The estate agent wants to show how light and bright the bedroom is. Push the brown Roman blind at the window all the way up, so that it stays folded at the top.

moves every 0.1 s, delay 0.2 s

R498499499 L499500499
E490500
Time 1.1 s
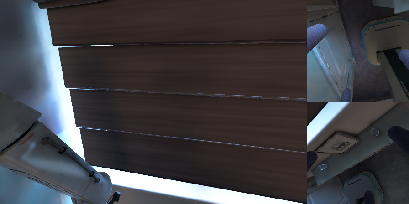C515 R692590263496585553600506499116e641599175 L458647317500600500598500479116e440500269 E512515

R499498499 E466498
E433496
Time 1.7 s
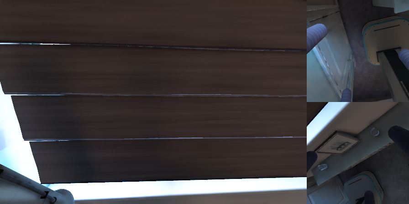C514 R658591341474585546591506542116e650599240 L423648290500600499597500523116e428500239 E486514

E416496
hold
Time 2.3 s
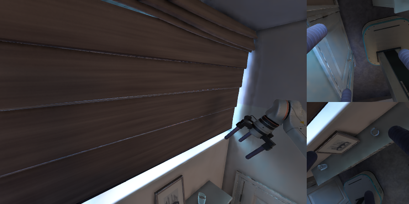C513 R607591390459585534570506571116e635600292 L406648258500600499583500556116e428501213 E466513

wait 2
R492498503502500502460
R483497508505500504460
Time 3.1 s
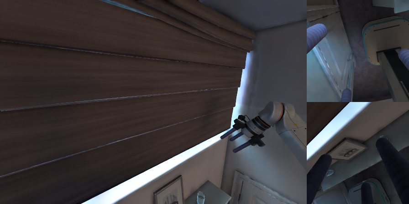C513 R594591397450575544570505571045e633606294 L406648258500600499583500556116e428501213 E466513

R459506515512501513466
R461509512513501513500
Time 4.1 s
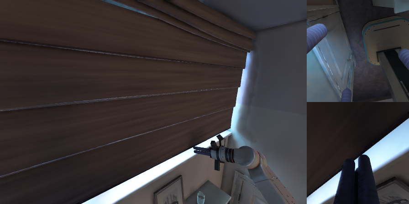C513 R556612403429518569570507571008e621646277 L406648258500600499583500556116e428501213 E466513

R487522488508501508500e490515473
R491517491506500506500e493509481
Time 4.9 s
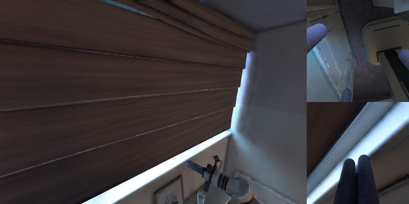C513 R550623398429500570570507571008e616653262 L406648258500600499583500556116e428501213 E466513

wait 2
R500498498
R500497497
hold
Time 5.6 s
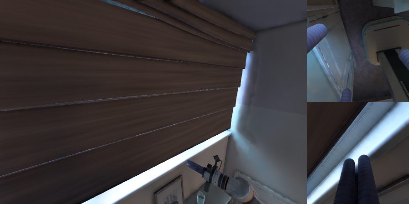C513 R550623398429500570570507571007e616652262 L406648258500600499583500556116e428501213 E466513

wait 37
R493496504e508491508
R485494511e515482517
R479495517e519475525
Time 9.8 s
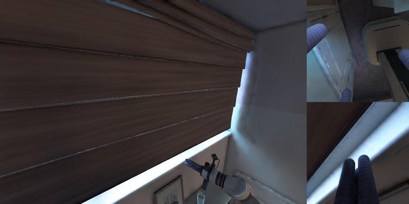C513 R545621402429500570570507571007e622646269 L406648258500600499583500556116e428501213 E466513

R478496520e504486531
R483494514e503488524
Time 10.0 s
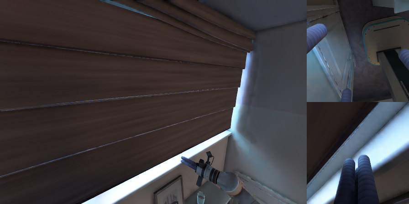C513 R540621407429500570570507571007e623642276 L406649258500600499583500556116e428501213 E466513

R489491508e504488517
R495488502e505489510
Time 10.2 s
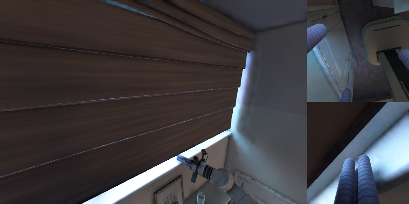C513 R535620412429500570570507571007e624639281 L406649258500600499583500556116e428501213 E466513

R499484499e505489506
R500479498501500501500e505488506
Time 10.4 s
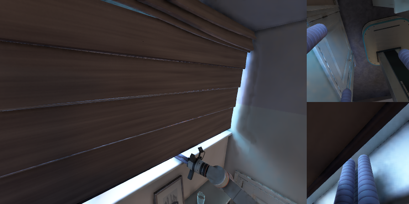C513 R533619413429500570570507571007e625636284 L406648258500600499583500556116e429501213 E466513

R500471499e505487507
R500457499502500502500e506483511
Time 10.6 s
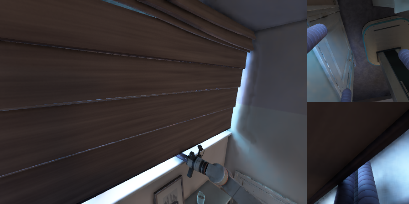C513 R533615413429500570570507571007e626635284 L406648258500600499583500556116e428500212 E466513

R500450499503500503500e505482513
R499445499504500504500
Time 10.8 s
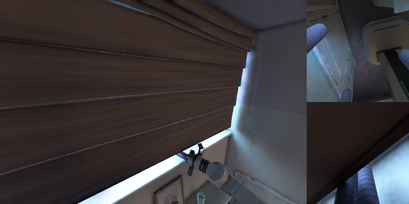C513 R533610413429499570570507571007e627632285 L406648258500600499583500556116e428500212 E466513

R499442499505500504500
R500441500505500505500
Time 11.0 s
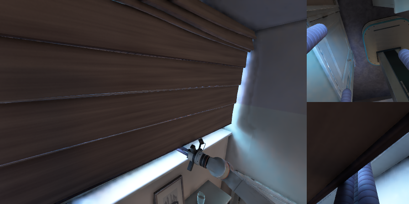C513 R533601413429495570570507571007e628629288 L406648258500600499583500556116e428500212 E466513

R500441500505500505500
R500441500506500506500
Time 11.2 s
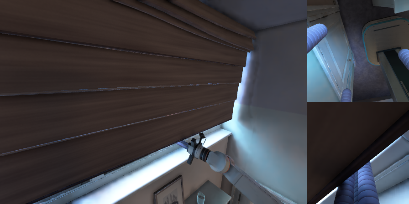C513 R533590413429490570570507571007e628627291 L406648258500600499583500556116e428500212 E466513

R500441500506500506500
R500441500506500506500
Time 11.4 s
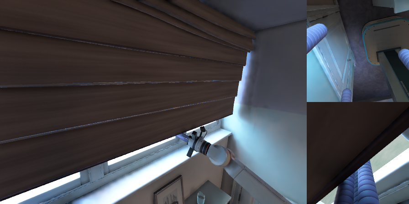C513 R533578413430485570569506572007e628624294 L406648258500600499583500556116e428500213 E466513

R500441500506500506500e499480520
R500441500506500507500e499480519
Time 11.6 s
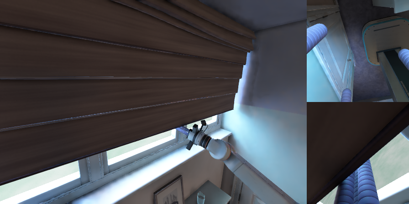C513 R533564414431477568569506572007e628622298 L406648258500600499583500556116e428500213 E466513

R500441500506500507500e498479519
R501440500506500506500e497476520
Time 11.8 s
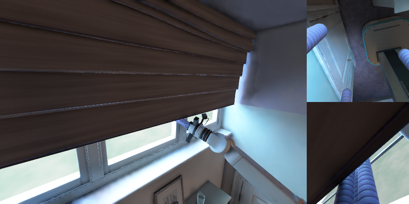C513 R532552414432470567569507573007e627618302 L406648258500600499583500556116e428500212 E466513

R501441500506500506500e497475519
R501441500506500506500e496471520
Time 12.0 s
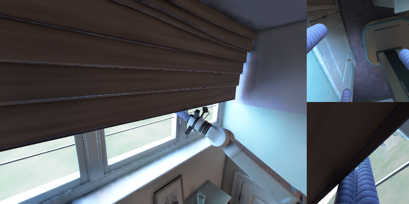C513 R533541414433464565568506573007e627614305 L406648258500600499583500556116e428500213 E466513

R501441499506500506500e496471518
R501441499505500506500e496468517
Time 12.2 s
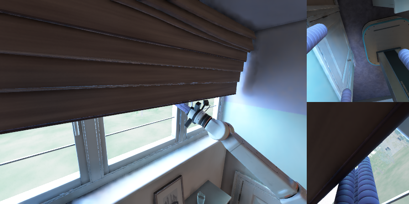C513 R533529414435458563568506573007e626608309 L406648258500600499583500556116e429500212 E466513

R501440498505500506500e495465515 Le499500502
R501442498504500505500e494467516
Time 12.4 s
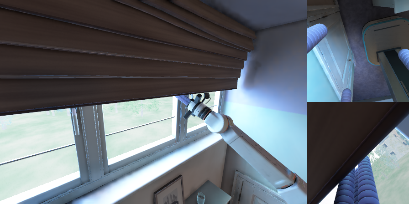C513 R533519414437452561567506574007e625603312 L406649258500600499583500556116e428501213 E466513

R501444498503500504500
R502446498503500504500
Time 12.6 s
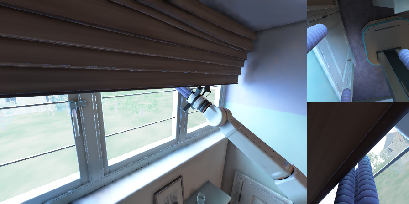C513 R533510414438449560567505574007e625596315 L406649258500600499583500556116e429501212 E466513

R502453497502500503500
R502461497501501502500
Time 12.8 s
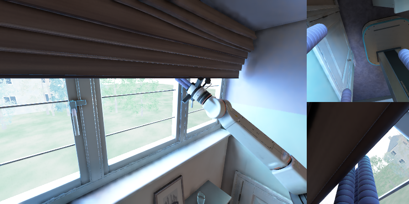C513 R533497414440444557566505575007e623590318 L406649258500600499583500556116e429500212 E466513

R502467497
R502474497
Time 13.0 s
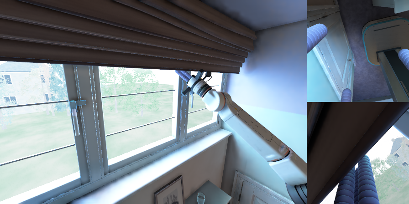C513 R533491414441443557566505575007e622586319 L406649258500600499583500556116e429500212 E466513

R501479496500500500500
R501486496
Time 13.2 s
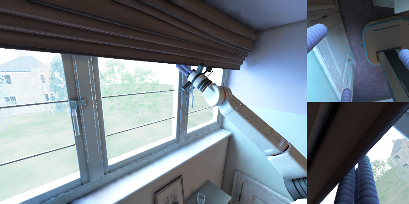C513 R533485414441443557567505574007e621583320 L407649258500600499583500556116e429500212 E466513

hold
hold
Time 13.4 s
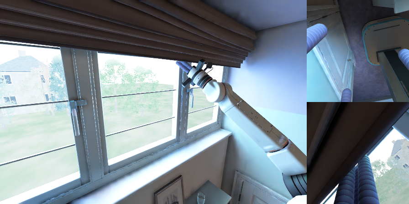C513 R533483414441442557567505574007e620582321 L406649258500600499583500556116e429500212 E466513

hold
hold
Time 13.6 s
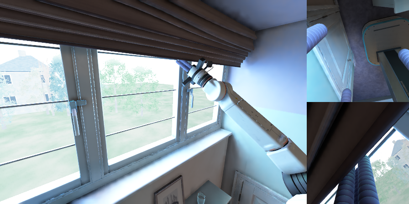C513 R533483414441442557567505574007e620582320 L407649258500600499583500556116e429500212 E466513

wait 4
R501492497
R501489497
R502488497
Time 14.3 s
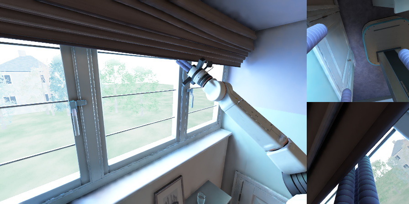C513 R533482414441442557567505574007e620582321 L407649258500600499583500556116e429500212 E466513

R502489497
R502489497
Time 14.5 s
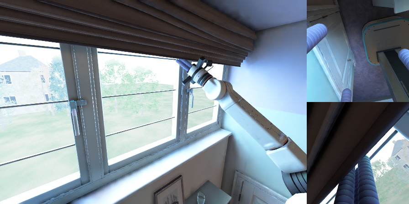C513 R533480414441442557567505574007e620581321 L407649258500600499583500556116e429500212 E466513

R502489497
R502488497
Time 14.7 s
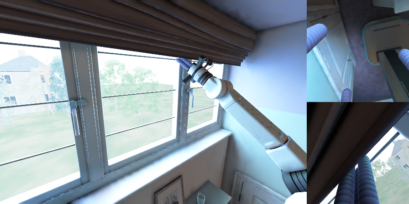C513 R533480414441442556567505574007e620580321 L407649258500600499583500556116e429500212 E466513

R502488497
R502486496
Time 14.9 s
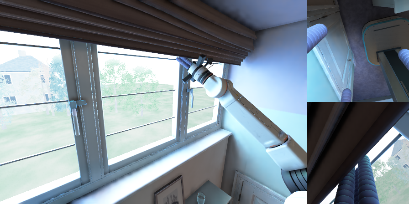C513 R533479414441442556567505574007e619579321 L407649258500600499583500556116e429500212 E466513

R500498496500500500500
R501499495
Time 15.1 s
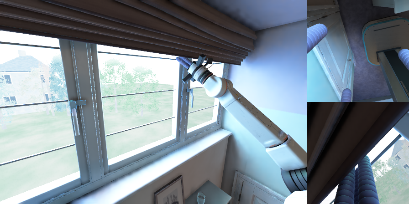C513 R533479414441441556567504574007e619579321 L407648258500600499583500556116e429500211 E466513

hold
R501499496499500500500
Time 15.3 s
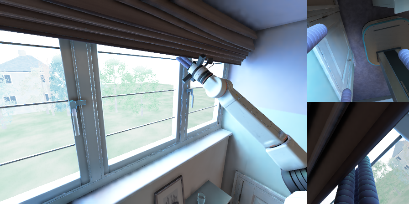C513 R533479414441442556567505574007e619580321 L407649258500600499583500556116e429500212 E466513

hold
hold
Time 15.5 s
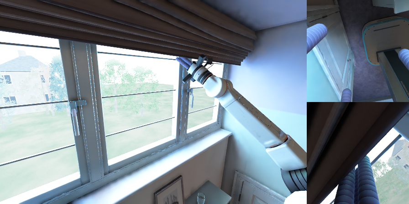C513 R533479414441442557566505575007e619579321 L406649258500600499583500556116e429500212 E466513

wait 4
R502500495
R503506492
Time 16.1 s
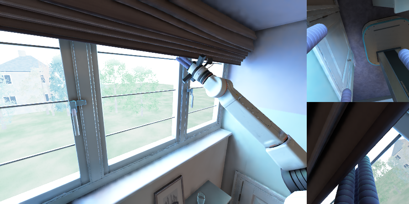C513 R533479414441442557566505575007e619579321 L406649258500600499583500556116e429500212 E466513

R506515489
R510525485
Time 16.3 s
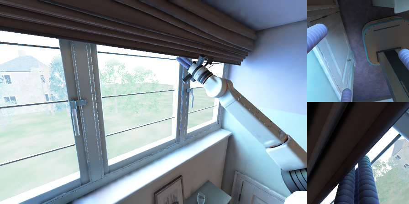C513 R533480413441442556566505575007e620581321 L406649258500600499583500556116e429500212 E466513

R511532481499500500540
R513534477499500500540e513536481 Le499501502
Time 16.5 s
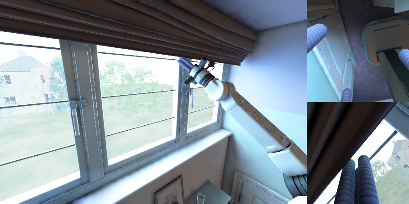C513 R536485411441442557567505574007e622587319 L406649258500600499583500556116e428500213 E466513

R514533473500500499540e512538477
R515531472500500499540
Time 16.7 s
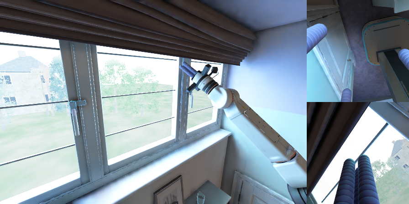C513 R539493406442442557567506574026e624595315 L406649258500600499583500556116e428501213 E466513

R515527472501499500540
R511521477501499500540
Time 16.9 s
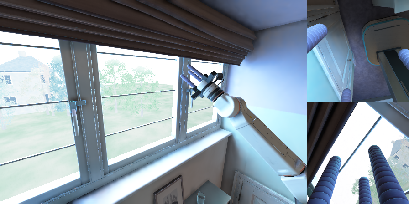C513 R543500400442443558567506574049e627604310 L406649258500600499583500556116e428501213 E466513

R508514483500500499540
R503507490500500499527
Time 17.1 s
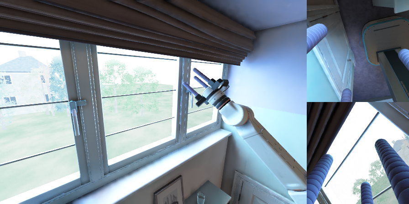C513 R546506396442442557567506574089e628611305 L406649258500600499583500556116e428501213 E466513

hold
hold
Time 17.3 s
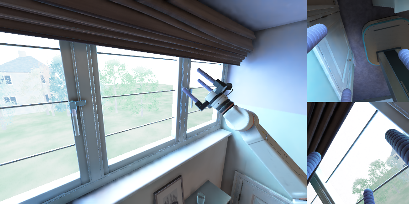C513 R548508394442442557567505574116e628614303 L406649258500600499583500556116e428501213 E466513

hold
hold
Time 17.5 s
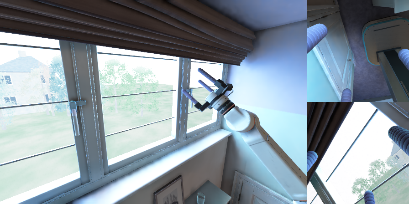C513 R547508394441442557567505574116e628614303 L406649258500600499583500556116e428501213 E466513

hold
hold
R499498497
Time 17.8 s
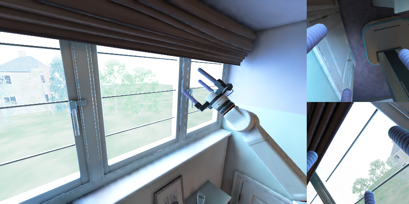C513 R547508394441442557567505574116e628614303 L406649258500600499583500556116e428501213 E466513

hold
hold
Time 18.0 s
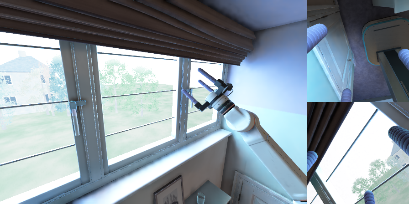C513 R547508394441442557567505574116e628614303 L406649258500600499583500556116e428501213 E466513

hold
hold
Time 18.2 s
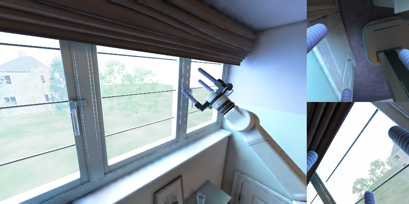C513 R547508394441442557567505574116e628614303 L406649258500600499583500556116e428501213 E466513

hold
hold
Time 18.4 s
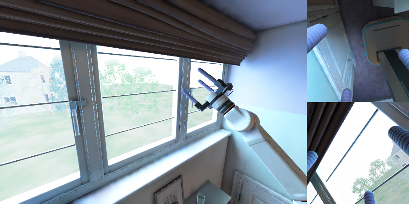C513 R547508394441443557567505574116e628614303 L406649258500600499583500556116e428501213 E466513

hold
hold
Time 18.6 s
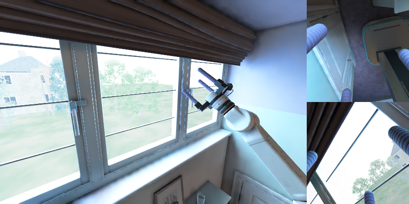C513 R547508394441443557567505574116e628614303 L406649258500600499583500556116e428501213 E466513

done
